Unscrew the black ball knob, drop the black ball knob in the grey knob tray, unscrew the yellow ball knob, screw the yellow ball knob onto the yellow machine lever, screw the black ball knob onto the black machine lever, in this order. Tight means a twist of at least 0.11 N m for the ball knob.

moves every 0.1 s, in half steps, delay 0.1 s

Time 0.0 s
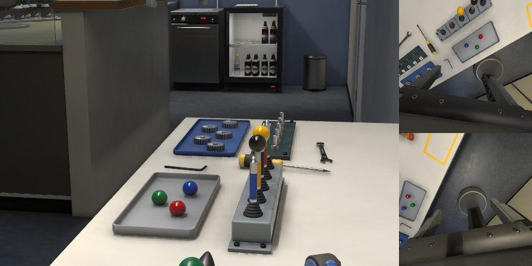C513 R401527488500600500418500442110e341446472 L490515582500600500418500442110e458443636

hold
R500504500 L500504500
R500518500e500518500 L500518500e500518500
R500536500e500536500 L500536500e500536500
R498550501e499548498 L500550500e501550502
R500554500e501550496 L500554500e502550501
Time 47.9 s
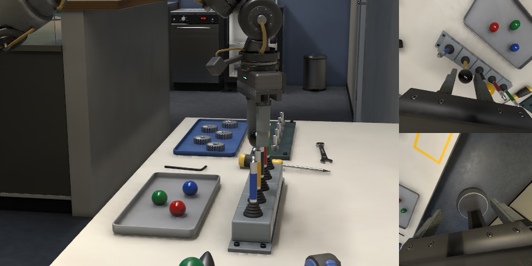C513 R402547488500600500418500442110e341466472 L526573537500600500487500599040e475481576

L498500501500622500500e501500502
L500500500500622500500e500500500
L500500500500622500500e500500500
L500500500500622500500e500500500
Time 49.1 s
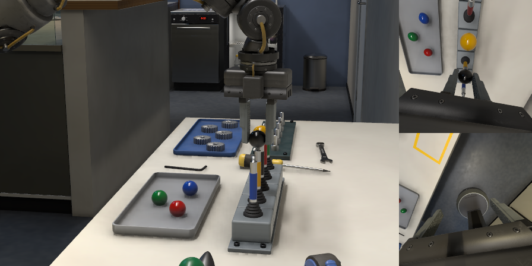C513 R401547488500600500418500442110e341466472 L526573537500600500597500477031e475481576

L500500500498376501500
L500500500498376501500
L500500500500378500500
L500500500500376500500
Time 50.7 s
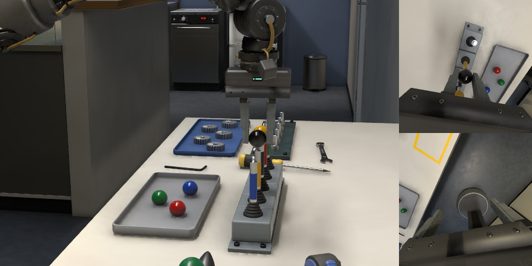C513 R401547488500600500418500442110e341466472 L526573537500600500400500502031e481491580

L500496500500378500500e498496499
L500496500500378500500e498496499
L500494500500378500500e498498501
L500494500500378500500
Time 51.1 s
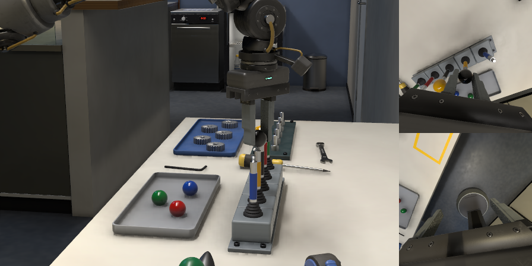C513 R401547488500600500418500442110e341466472 L526573537500600500431500427031e481490580

L500494500500376500500e502506501
L498498501500378500500
L498498501500402500500
L500500500500446500500
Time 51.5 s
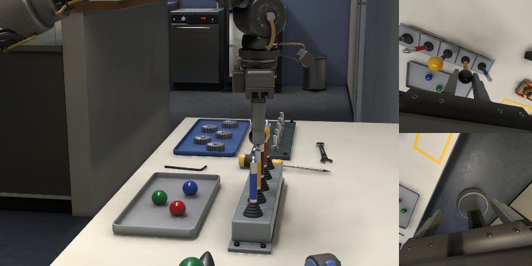C513 R401547488500600500418500442110e341466472 L526572537500600500507500400031e481491580

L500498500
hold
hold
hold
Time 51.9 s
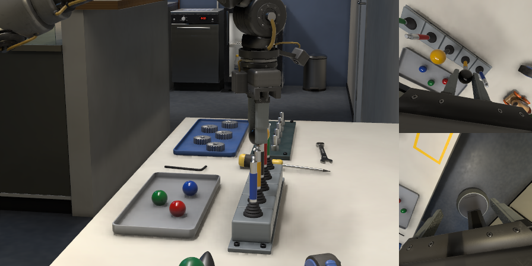C513 R401547488500600500418500442110e341466472 L526572537500600500521500402031e482492580

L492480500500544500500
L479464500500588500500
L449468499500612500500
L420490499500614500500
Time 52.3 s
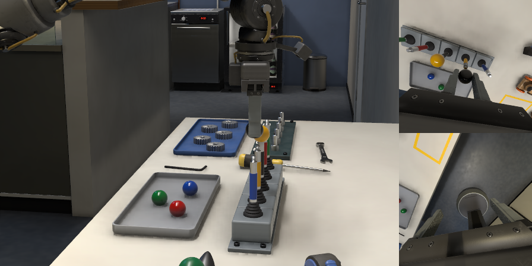C513 R402547488500600500418500442110e341466472 L524568537500600500484500401032e480489581

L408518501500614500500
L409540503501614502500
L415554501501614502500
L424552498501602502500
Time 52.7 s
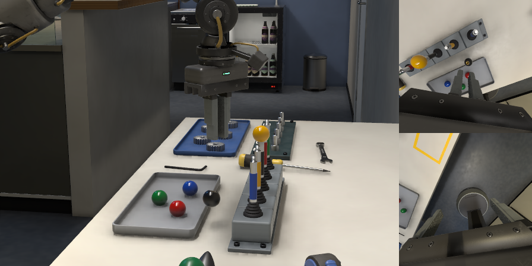C513 R401547488500600500418500442110e341466472 L506573537500600500419501442007e479483590

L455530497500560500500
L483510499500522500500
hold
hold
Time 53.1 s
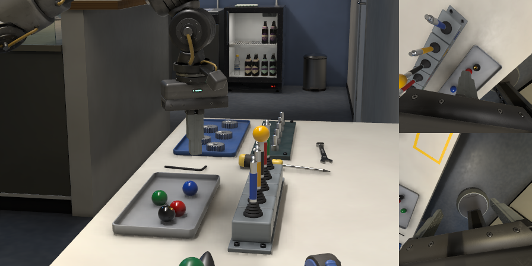C513 R401547488500600500418500442110e341466472 L498578537501600500403501476000e479482591

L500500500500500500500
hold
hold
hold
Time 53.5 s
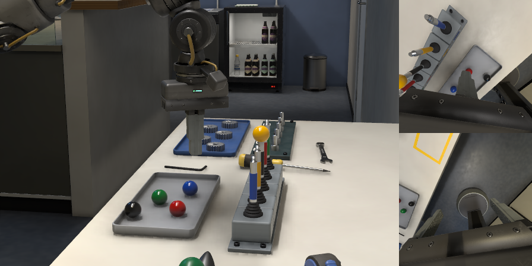C513 R401547488500600500418500442110e341466472 L499578537500600500403501476000e479482591

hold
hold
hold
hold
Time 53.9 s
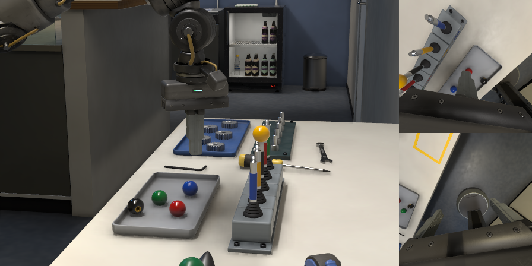C513 R401547488500600500418500442110e341466472 L499578537500600500403501476000e479482591

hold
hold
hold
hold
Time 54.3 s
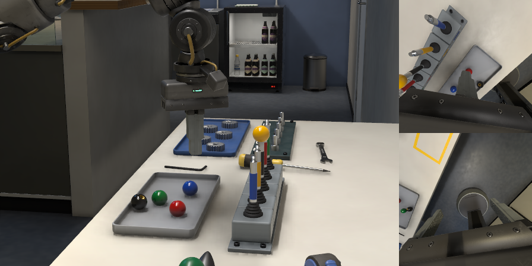C513 R401547488500600500418500442110e341466472 L499578537501600500403501476000e479482591

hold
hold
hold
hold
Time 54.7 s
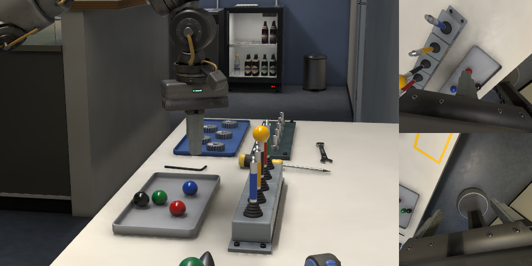C513 R401547488500600500418500442110e341466472 L499578537501600500403501476000e479482591

hold
L500488500500500500540
L500476500500508500540
L505468503500544500540
L511470507500584500536
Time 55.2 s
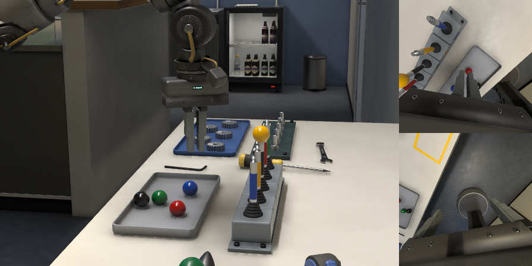C513 R402547488500600500418500442110e341466472 L499576537500600500403501477014e479481591

L520470511500610500500
L526470515502616499500
L533470519502618499500e489480503
L536472521500616500500e494488508
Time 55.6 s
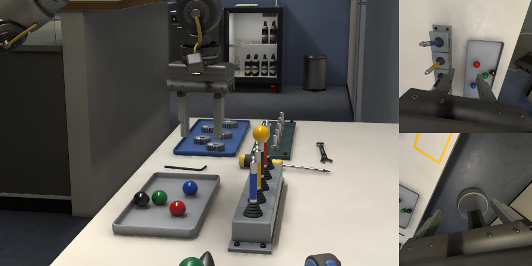C513 R401547488500600500418500442110e341466472 L502570539501600500409500541050e476475591

L538478522500616500500e496492507
L538480522500616500500e497494503
L541482523502616499500e496496501
L541484523502616499500e500500500
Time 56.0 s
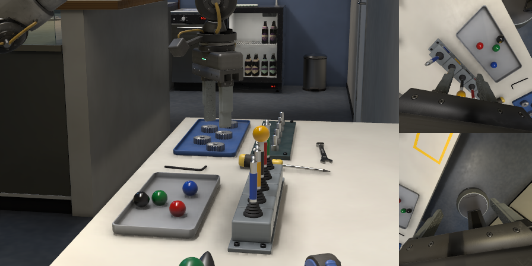C513 R401547488500600500418500442110e341466472 L509565543500600500466500594050e474473593

L541488523502618499500
L541492525500616500500e501500496
L543498525500618500500e500502494
L541504525500616500500
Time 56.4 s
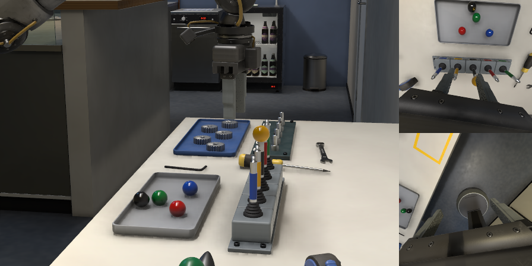C513 R401547488500600500418500442110e341466472 L518563548500600500543499590050e474473592

L541514523500618500500e501504489
L536520521500618500500e507512489
L528530517502616499500e507514489
L523534514501614498500e505510488
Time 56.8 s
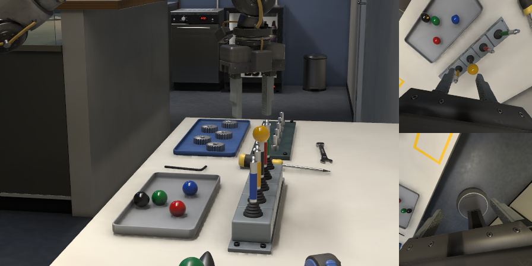C513 R401547488500600500418500442110e341466472 L525565553500600500595500532050e475474590

L515534508500616500500e505512490
L507528504500616500500e507512496
L503524503500618500500e505508496
L502520501500616500500e499502490
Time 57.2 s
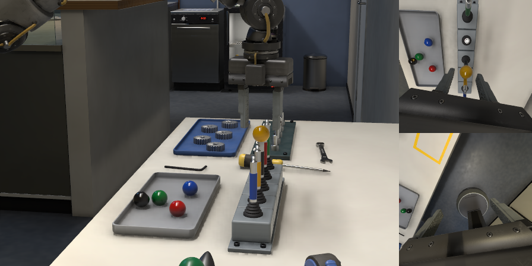C513 R401547488500600500418500442110e341466472 L529571554500600500589500455050e476477588

L502516501500616500500
L500510500500608500500
L498506501500572500500
L498502499500532500500
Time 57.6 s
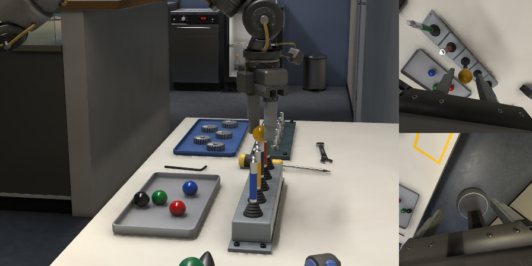C513 R401547488500600500418500442110e341466472 L529575555501600500532500405050e475476585

hold
hold
hold
L500498500500498500460
L500498500500500500460
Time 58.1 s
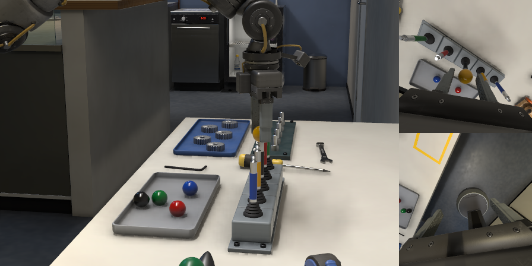C513 R401547488500600500418500442110e341466472 L529575555501600500518500402050e475476584

L500500500500500500460
L500500500500500500460
L500500500500500500466
hold
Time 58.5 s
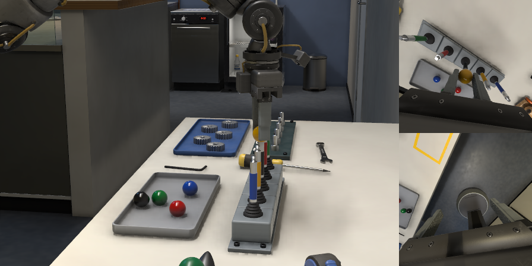C513 R401547488500600500418500442110e341466472 L529575555500600500518500402031e475476584

L500500500500474500500
L500500500500430500500
L500500500500394500500
L500500500499380498500
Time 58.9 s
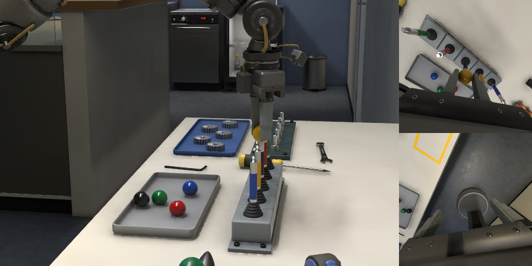C513 R401547488500600500418500442110e341466472 L529575555500600500537500407031e475477585

L500500500499376498500e516522526
L500500500498376499500
L500500500498376499500
L500500500498378499500
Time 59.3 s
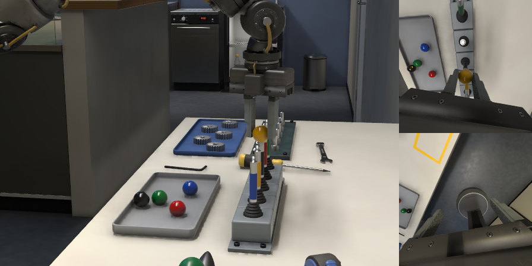C513 R401547488500600500418500442110e341466472 L529575555500600501594500465031e478480589

L500500500499378498500
L500500500499378498500
L500500500499378498500
L500500500499378498500
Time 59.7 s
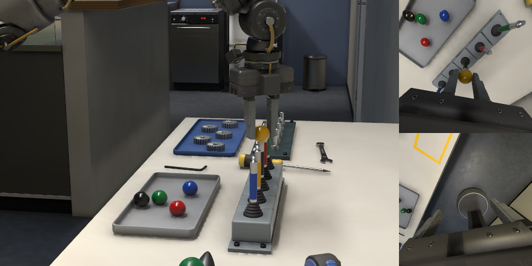C513 R401547488500600500418500442110e341466472 L529575555500600500589499546031e480484592

L500500500500378500500e514530510
L500500500500376500500
L500500500498376501500
L500500500499378498500e503506503
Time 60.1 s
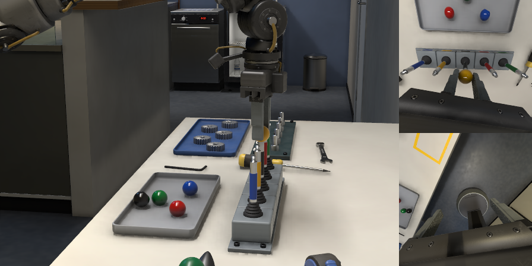C513 R401547488500600500418500442110e341466472 L529575555500600501525499597031e483489594

L500500500499378498500e500498500
L500500500500380500500
L500500500498378501500e500500500
L501500502498376501500e498496501
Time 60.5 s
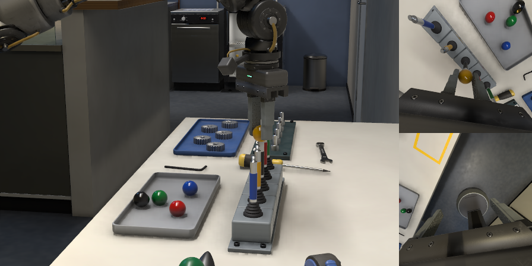C513 R401547488500600500418500442110e341466472 L529575555501600501445500584031e483490595

L501500502499376498500
L501500502500378500500e500500500
L501500502500378500500
L501500502500378500500e498496499
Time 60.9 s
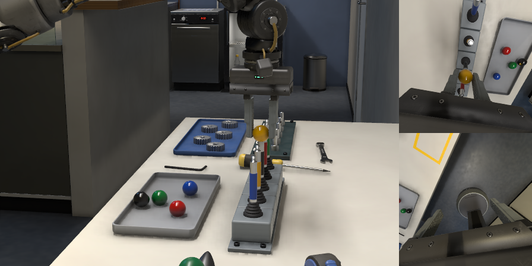C513 R401547488500600500418500442110e341466472 L529575555500600500401500515031e483490595

L501500502500378500500
L501500502500378500500e498494499
L498500501500376500500
L498500501500378500500e500498500
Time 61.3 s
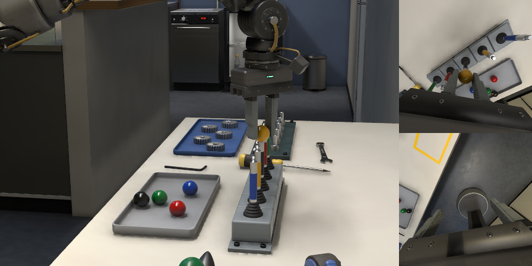C513 R401547488500600500418500442110e341466472 L529575555500600500423500436031e483490595

L498500501500380500500
L498500501500378500500
L498500501500402500500
L498500501500448500500
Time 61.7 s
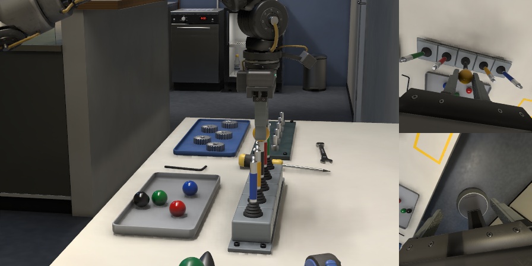C513 R401547488500600500418500442110e341466472 L529575555500600500495500400031e484491595

hold
L498500501500498500500
hold
L498500501500508500515
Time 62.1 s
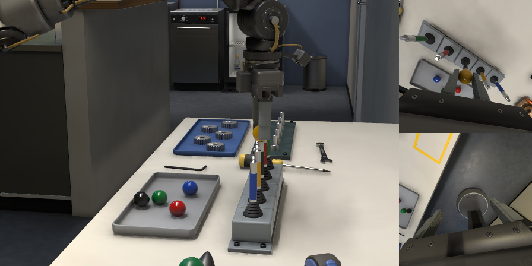C513 R401547488500600500418500442110e341466472 L529575555500600500519500402031e484492595

L498500501500548500509
L500498500500590500500
L500498500500616500500
L499498498500622500500
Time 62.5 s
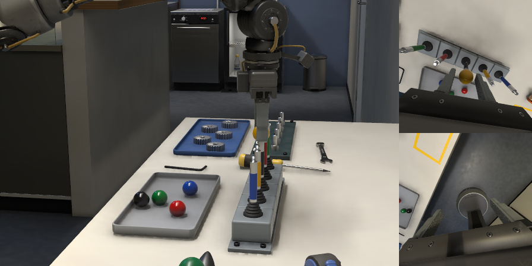C513 R401547488500600500418500442110e341466472 L529575555500600500490500401046e484491595

L499500498500624500500
L500498500500624500500
L498500501502624499500
L500498500502622499500
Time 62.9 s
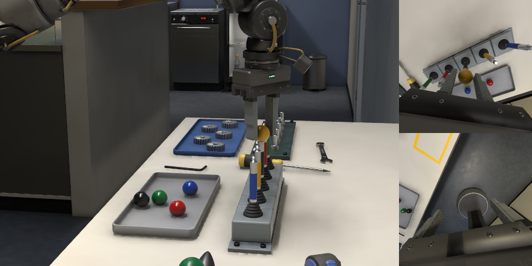C513 R401547488500600500418500442110e341466472 L529575555500600500419500441040e482487594

L500500500500622500500
L500498500500622500500
L500500500500622500500
L498500501500622500500
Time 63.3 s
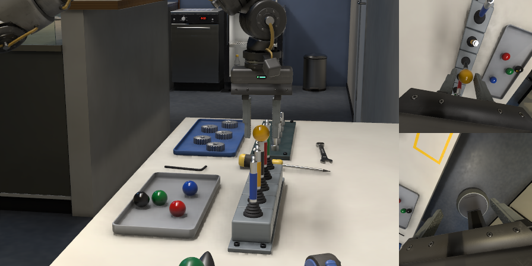C513 R401547488500600500418500442110e341466472 L529575555500600500402500521040e479482591

L500498500500622500500
L500498500502622499500
L500500500502622499500e493492490
L498500501500622500500e500500500
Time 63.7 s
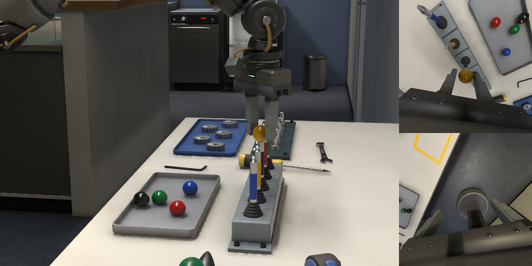C513 R401547488500600500418500442110e341466472 L529575555500600500450500587040e477478588

L500500500500624500500e501502504
L500498500500622500500e500500500
L500498500500622500500e500500500
L500498500500624500500e501500502
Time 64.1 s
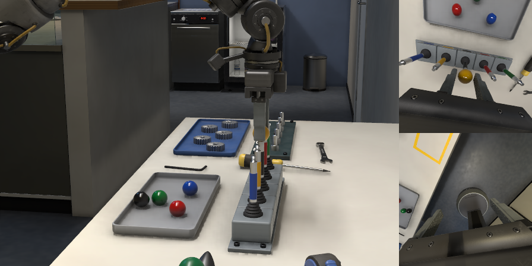C513 R402547488500600500418500442110e341466472 L529575555501600500530499595040e477478588

L500500500500622500500e499498498
L500500500500622500500e500500500
L498500501500622500500e500498500
L498500501502622499500e500500500
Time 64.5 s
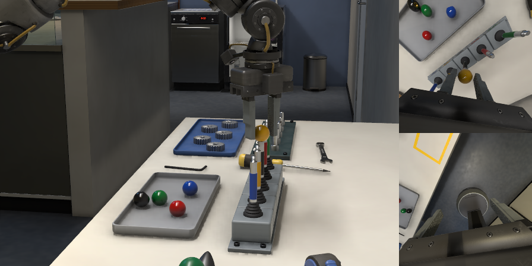C513 R401547488500600500418500442110e341466472 L529575555500600500591500541040e476478588

L500498500502624499500e499500498
L499500498500622500500e502502499
L499500498501622502500e499498496
L500500500501606502460
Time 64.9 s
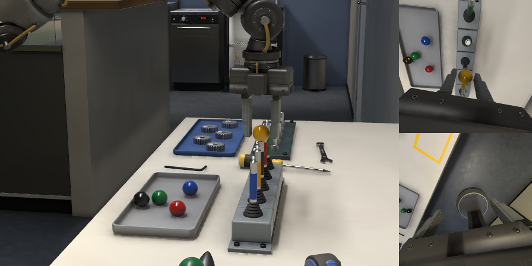C513 R401547488500600500418500442110e341466472 L529575555501600500591499459040e476478588

L501500502500530500500
L498498501500444500500
L498498501500390500500
L500498500500376500500
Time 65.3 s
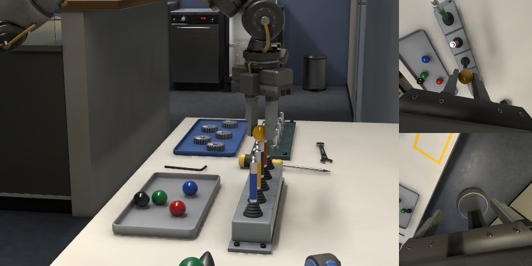C513 R401547488500600500418500442110e341466472 L529575555500600500578500437031e477478587

L500498500499376498500
L500498500499378498500e517526520
L500498500499378498500
L500498500498378499500
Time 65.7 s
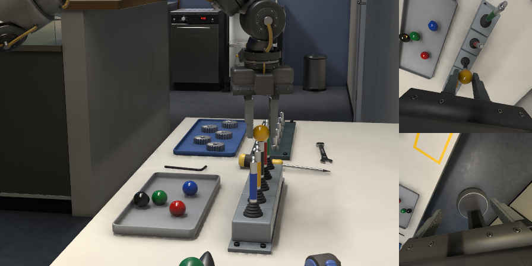C513 R401547488500600500418500442110e341466472 L529575555500600501599499516031e479482591

L500498500498378499500
L500498500500376500500
L502498499500378500500
L502498499500378500500
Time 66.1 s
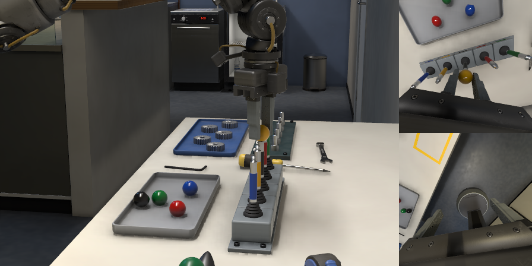C513 R401547488500600500418500442110e341466472 L529575555500600500554500584031e481486594

L502498499499378498500
L502498499499376498500
L502498499499378498500e501504504
L500498500499378498500
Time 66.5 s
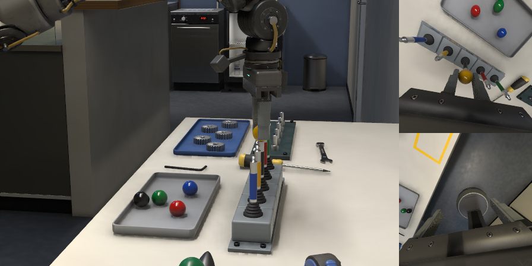C513 R401547488500600500418500442110e341466472 L529575555500600501474499596031e483490595

L501498502499376498500e499498502
L501498502498376499500e499494502
L501498502498376499500
L501500502499378498500e501500502
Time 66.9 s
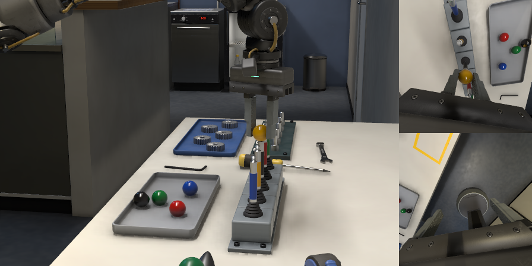C513 R401547488500600500418500442110e341466472 L529575555500600500411500545031e483490595

L501500502500378500500e499498496
L501500502500378500500
L501500502500378500500e500500500
L499500502500378500500e500498500
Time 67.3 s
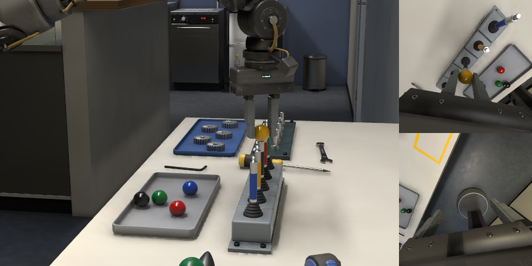C513 R401547488500600500418500442110e341466472 L529575555501600500407501463031e483490595

L499500502500378500500
L498500501500376500500e500502500
L498500501500376500500
L498500501500386500500
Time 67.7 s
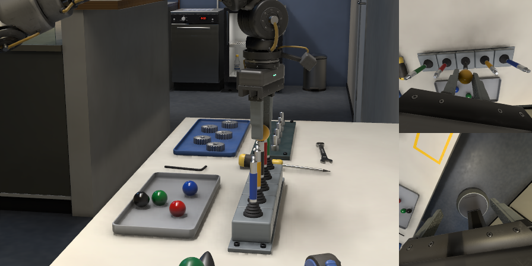C513 R402547488500600500418500442110e341466472 L529575555500600500465501406031e483491595

L498500501500426500500
L498500501500468500500
hold
hold
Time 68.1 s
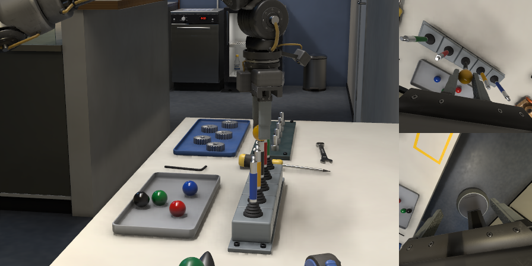C513 R401547488500600500418500442110e341466472 L529575555500600501518501402031e484492595

L498500501500546500515
L498500501500594500509
L498500501500620500500
L500498500500622500500
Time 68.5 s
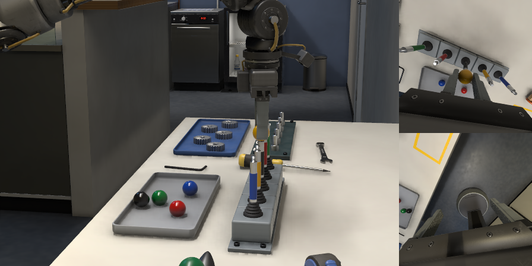C513 R401547488500600500418500442110e341466472 L529575555500600501490501401039e483491595

L500498500500624500500
L499498498500624500500
L499498498500622500500
L500498500502622499500
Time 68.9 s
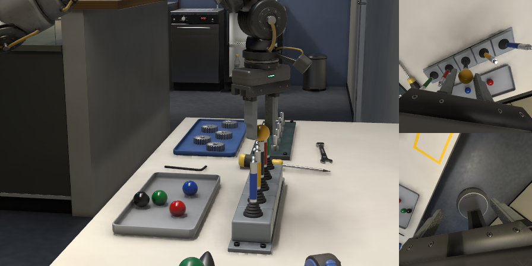C513 R401547488500600500418500442110e341466472 L529575555501600500419500441040e482486594

L500500500502624499500
L500500500500624500500
L500500500500622500500
L498498501500622500500
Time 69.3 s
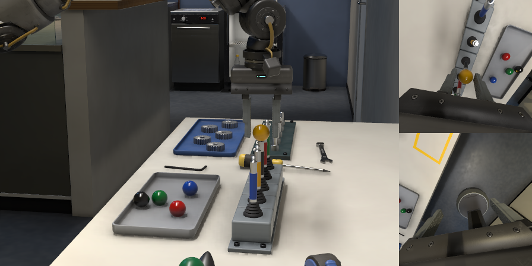C513 R401547488500600500418500442110e341466472 L529575555501600500402500521040e479482591

L500498500502624499500
L498498501502622499500
L500500500500622500500e496494493
L500500500500622500500e501502504
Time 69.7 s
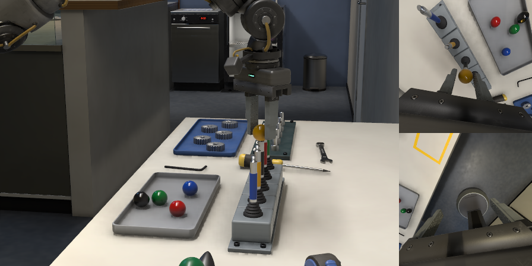C513 R401547488500600500418500442110e341466472 L529575555501600501450500587040e476478587

L501500502500622500500e504504505
L500500500500622500500e501500502
L500498500500622500500e501500498
L498498501502622499500e499500498
